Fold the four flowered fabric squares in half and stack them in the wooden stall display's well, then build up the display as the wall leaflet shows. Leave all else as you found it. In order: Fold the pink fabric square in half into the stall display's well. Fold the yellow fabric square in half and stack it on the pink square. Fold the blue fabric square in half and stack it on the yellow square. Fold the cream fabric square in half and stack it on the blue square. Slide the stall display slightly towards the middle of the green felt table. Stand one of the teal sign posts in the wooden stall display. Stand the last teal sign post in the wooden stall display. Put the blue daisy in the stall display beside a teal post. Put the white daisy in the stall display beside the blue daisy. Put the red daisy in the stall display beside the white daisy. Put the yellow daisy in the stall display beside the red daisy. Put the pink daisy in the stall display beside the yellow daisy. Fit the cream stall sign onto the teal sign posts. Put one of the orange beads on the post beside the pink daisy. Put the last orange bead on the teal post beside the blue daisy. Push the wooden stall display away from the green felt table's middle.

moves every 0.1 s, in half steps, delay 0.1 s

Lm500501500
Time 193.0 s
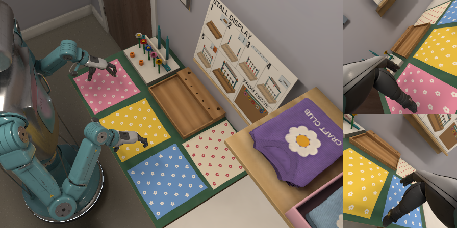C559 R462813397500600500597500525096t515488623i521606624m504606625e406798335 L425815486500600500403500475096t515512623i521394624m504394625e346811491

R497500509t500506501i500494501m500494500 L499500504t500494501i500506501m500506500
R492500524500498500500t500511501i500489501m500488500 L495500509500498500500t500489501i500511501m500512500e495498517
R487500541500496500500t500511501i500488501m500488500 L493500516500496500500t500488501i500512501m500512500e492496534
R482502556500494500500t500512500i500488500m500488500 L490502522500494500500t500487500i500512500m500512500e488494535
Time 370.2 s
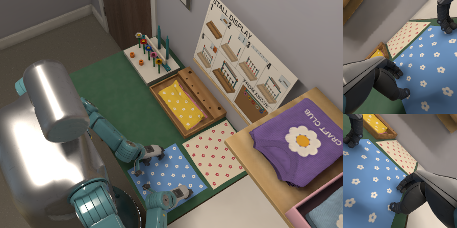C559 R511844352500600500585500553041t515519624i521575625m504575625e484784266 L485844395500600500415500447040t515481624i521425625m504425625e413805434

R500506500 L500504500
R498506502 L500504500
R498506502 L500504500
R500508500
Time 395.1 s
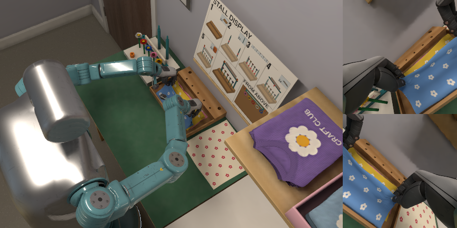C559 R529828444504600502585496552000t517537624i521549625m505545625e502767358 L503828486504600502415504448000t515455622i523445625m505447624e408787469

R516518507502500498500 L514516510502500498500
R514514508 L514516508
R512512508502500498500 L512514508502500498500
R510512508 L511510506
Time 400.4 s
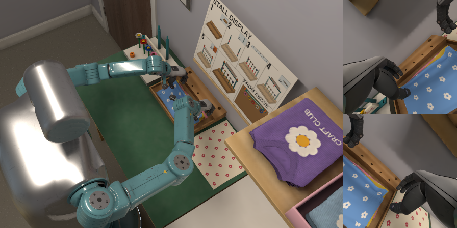C559 R539823439504600502586496551041t515518624i521574626m504575625e507764354 L513823482503600502414503449041t515481624i521425625m504425625e417784467

R506498479 L505498481
R505500485500500502500 L503500485
L503500491498500502500
hold
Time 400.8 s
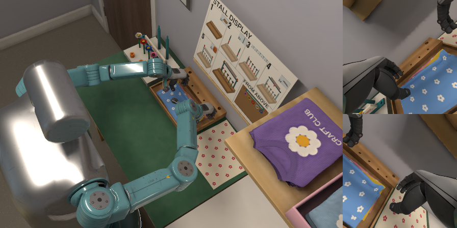C559 R540823435503600502586497551041t515518624i521574626m504575625e510764349 L514822478503600501414503449041t515481624i521425625m504425625e419784466

L502500500500500500500
hold
hold
B504500500
B513497501
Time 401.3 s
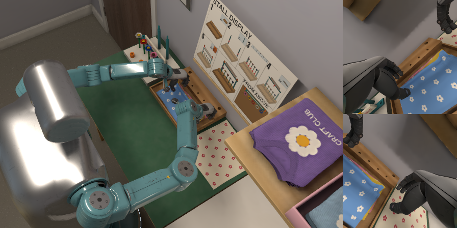C559 R540823435503600502586497552041t515518624i521574626m504575625e510764349 L514822478502600501414503449041t515481624i521425625m504425625e419784465

B522494502
B521494502
hold
hold
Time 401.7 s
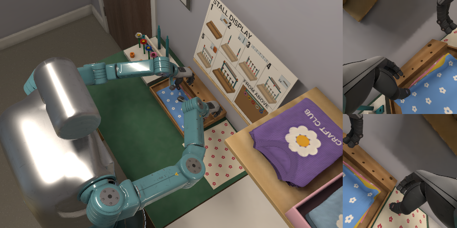C559 R547823438502600502585497552041t515518624i521574626m504575625e517764352 L521823481502600501414502448041t515481624i521425625m504425625e426784468

hold
hold
hold
hold
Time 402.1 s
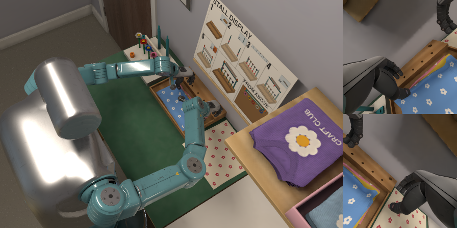C559 R547822438503600502585497552041t515518624i521574626m504575625e518764352 L521822481502600501414503448041t515481624i521425625m504425625e426784468

L498498500
hold
hold
hold
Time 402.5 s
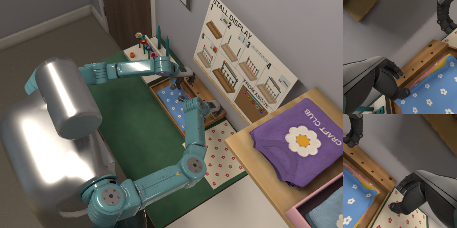C559 R547823438503600502585497552041t515518624i521574626m504575625e518764352 L521822481502600501414503448041t515481624i521425625m504425625e426784468

R500500498 L500500498
R503500491 L503500491
R507500482 L507500482
R511500472 L513500471
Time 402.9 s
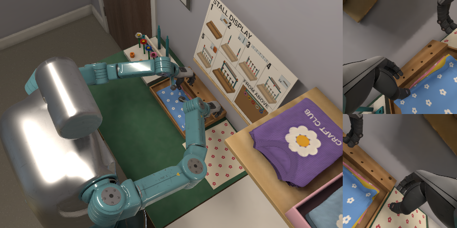C559 R547823438503600502585497552041t515518624i521574626m504575625e518764351 L521822480502600501415503448041t515481624i521425625m504425625e426784467

R514500463498500502500 L518500462
R520502452 L522502451498502502500
R524502443498502502500 L525502445
R527504434 L530504438
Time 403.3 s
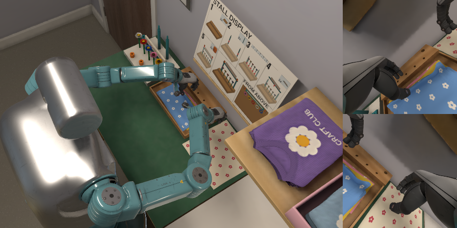C559 R551823428502600501586498552041t515518624i521574626m504575625e521765344 L525823471501600500414501449041t515481624i521425625m504425625e430785464

R529504432498502502500e521496437 L530506432500500502500
R530506430e519492438 L530506430
R530506430 L532506429498502502500
R530508428498500502500 L532508429
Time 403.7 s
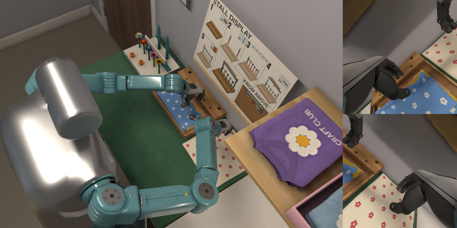C559 R556824416501600501586499551041t515518624i521574626m504575625e526765331 L531824459500600501414501449041t515481624i521425625m504425625e437785456

R532512427 L532512427500500500500
R534516429 L532516427
R532520431 L532518429e535490455
R531522436 L531522434e534480465
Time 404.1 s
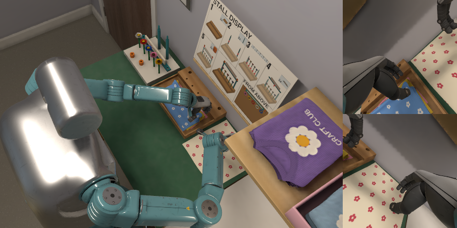C559 R564827399500600500586500551041t515518624i521574626m504575625e527765317 L538827442500600500414500449041t515481624i521425625m504425625e445785447

R532526441 L532526441e536474471
R529534448 L530534450e536472473
R527540457 L527538459e531472470
R521540470 L519540470e525478471
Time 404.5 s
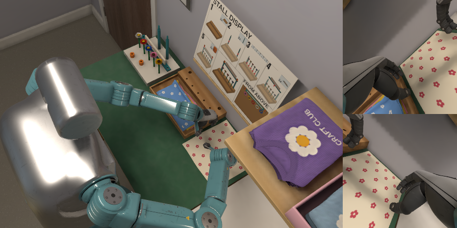C559 R570833387500600500586500551041t515518624i521574626m504575625e527765308 L545833430500600500414500449041t515481624i521425625m504425625e453780440

R513540481 L511538482e516484477
R503536491 L503536491e510490486
R499530496 L499530496e507494493
R498524498 L498524498e504498497
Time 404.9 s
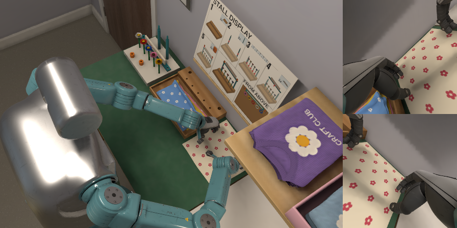C559 R572840383500600500586500551041t515518624i521574626m504575625e525768307 L547840426500600500414500449041t515481624i521425625m504425625e457776434

R498518498 L498516498e502498498
L498508500
hold
hold
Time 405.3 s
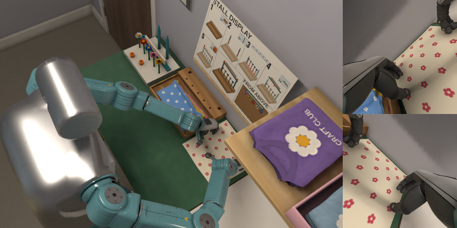C559 R572844383500600500586500551041t515518624i521574626m504575625e524769307 L547844426500600500414500449041t515481624i521425625m504425625e457775434

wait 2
R500504500 L500502500
R500506500 L500506500
R500508500 L500508500
R500506500 L500508500
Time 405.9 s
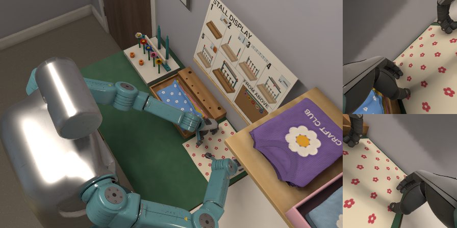C559 R572844383500600500586500551041t515518624i521574626m504575625e524770307 L546844426500600500414500449041t515481624i521425625m504425625e457776433

R500506500 L500506498
R500508500 L500508498
Ri500501500m500501500
hold
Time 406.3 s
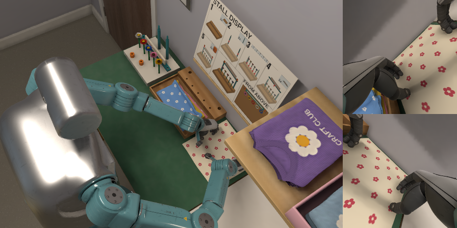C559 R572845383500600500586500551041t515518624i521574626m504574625e524770308 L547845426500600500414500449041t515482624i521425625m504425625e457776433

hold
Rt501501501 Lt500499500
hold
Rm500501501
Rt501501500i500501500
Lm500499500
hold
Rt501506500i500495500m500495500 Lt500495500i500504500m500504500
hold
Ri500495500m500495500 L500506500498500502500i500505500m500505500
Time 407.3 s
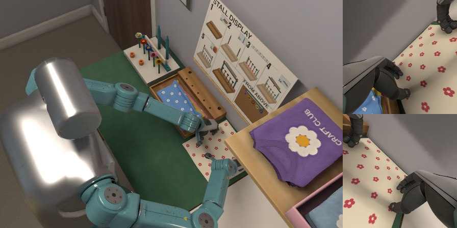C559 R572845383500600500586500551041t515519625i521574625m504574625e524770308 L547845426500600500414500449041t515481624i521425625m504425625e457776432

Rt500502500i500495500m500495500 Lt501495500i500505500m500505500
Ri500495500m500495500 Lt501495500i500505500m500505500
Ri500495500m500495500 L498508500t500495500i500505500m500505500
R500506498i500494500m500495500 Lt500495500i500506500m500505500
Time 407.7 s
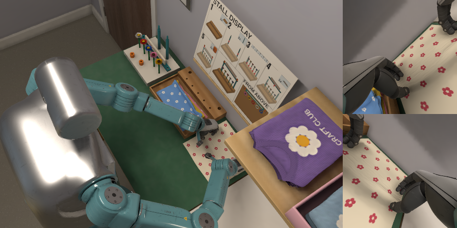C559 R572845383500600500586500551034t514519625i521568626m504569625e524770308 L547845426500600500414500449032t515477624i521429626m504431625e458775432

Ri500494500m500495500 Lt500495500i500501500m500505500
Ri500494500m500495500 Lt500495500m500505500
Ri500494500m500495500 Lt500495500m500505500
Ri500494500m500495500 Lt500495500m500505500
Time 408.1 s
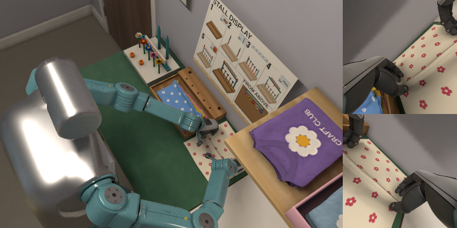C559 R572845383500600500586500551027t514520625i521561626m504562625e524770308 L547845426500600500414500449022t515471625i521430626m504438625e458775432

R502508498i500493500m500495500 Lt500495500m500505500
Ri500492499m500495500 Lt500495500m500505500
Ri500492499m500494500 Lt500495500m500506500
R498510498498500502500i500496499m500494500 Lt500495500m500501500
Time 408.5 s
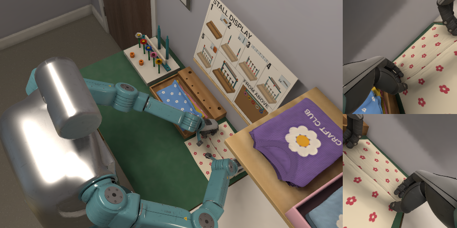C559 R572845383500600500586500551021t514521625i521555627m504557626e524770308 L547845426500600500414500449014t515465625i521430626m504442626e458775432

R498508498m500494499 Lt500495500
Rm500494500 Lt500495500
Rt501506500i500499500m500499500 L498506500t500494500
Rt502519496i499490496m501497498 Lt500494500
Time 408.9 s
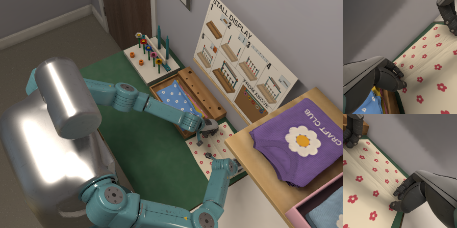C559 R572845383499600500586501551014t514521625i521551625m504550625e524770308 L547845426500600500414500449008t515460625i521430626m504443626e458775432

Rt503533490i498480491m501492495 L498508500
Rt505540483i497476487m501488493 Lt500493497i500506499m500503499
R502506500t504533485i498481489m500491495 Lt502478491i500516496m501510497
Ri497480488m501492495 L498506500t504467483i499524492m501514494
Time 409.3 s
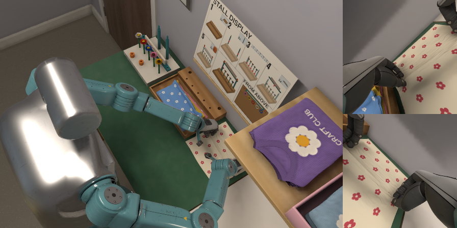C559 R571845383499600500586501551000t515532623i520545624m505545623e524770308 L547845426500600500414500449004t516456625i521431626m504443626e458775432

Rt504533485m500491496 L498506500t504467482i499521492m501515493
Rt504533485 Lt503472484
Rt505534485m501490495 Lm500509495
hold
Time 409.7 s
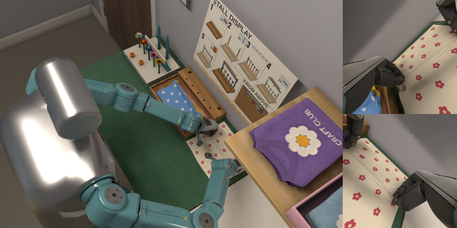C559 R571845383499600500586501551000t515532623i521545624m504544623e524770308 L547845426500600499414499449000t516447622i520439624m505449624e458775432

R502506498
Lt504472484i500520492m501510495
L500500500t504473484i500519492
L502494502t502485492i499513495m501503498
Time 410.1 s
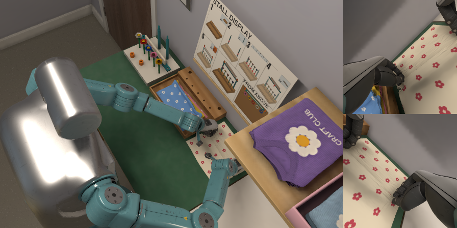C559 R572845383499600500586501551000t515532623i521545624m505544623e524770308 L547845426500600499414499449000t516446622i521439624m504450623e458775432

L501490504502500500500t499511501i498502499m500490501
L501490504t500529504i498494501m499477505e500494514
Lt500526503i499494501m499478505e504492509
L502500500t499523502m500486502
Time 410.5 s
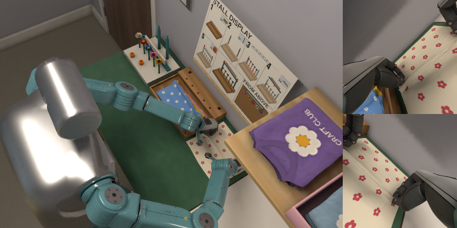C559 R572845383499600500586501551000t515532623i521545624m505544623e524770308 L546843426500600500414500449000t516452622i521438624m504445623e458775434

Lm500495500
hold
Lt499504500i500499500
hold
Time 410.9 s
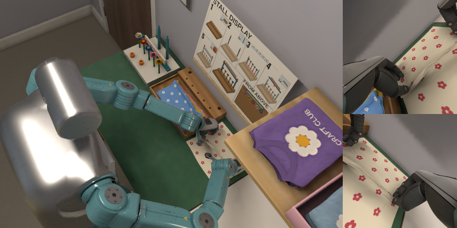C559 R572845383499600500586501551000t515532623i521545624m505544623e524770308 L547843426500600500414500449028t515474624i521432625m504431625e458774434

Lt500501500
hold
Lt500499500
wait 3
L502504502
L502506502
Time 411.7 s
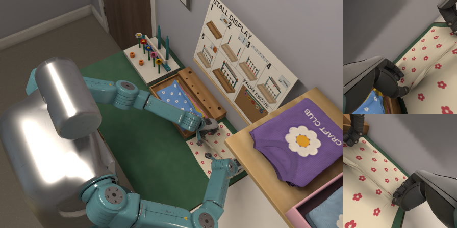C559 R572845383499600500586501551000t515532623i521545624m505544623e524770308 L547843426500600500414500449029t515475624i521431625m504431625e458774434

L500506500
L500508498
L500508500
L500508500
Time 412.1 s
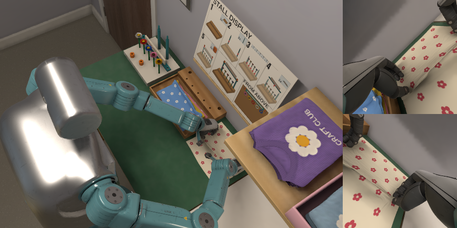C559 R572845383499600500586501551000t515532623i521545624m505544623e524770308 L547844426500600500414500449029t515475624i521431625m504431625e458774433

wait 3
Lt501500501
hold
hold
L500508500
hold
hold
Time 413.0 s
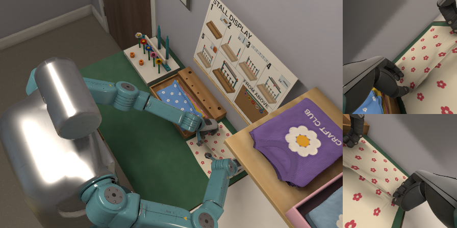C559 R571845383499600500586501551000t515532623i521545624m505544623e524770308 L547845426500600500414500450029t514475625i521431625m504431625e458774433

L500500500t502502500i500499500m500499500
L498498500500500498500
L498496498t502503500i500499500m500499500e497498519
L493494497502500498500t500501500e498496521
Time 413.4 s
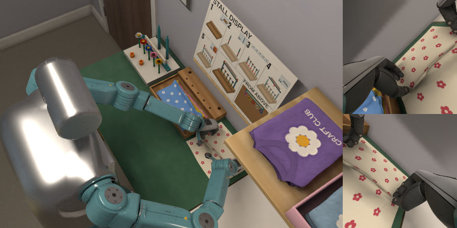C559 R572845383499600500586501551000t515532623i521545624m505544623e524770308 L547844426500600500414500449030t515476625i521431625m504431625e458775434

L491494494
L486498490t499499500
L484502491
L486502490
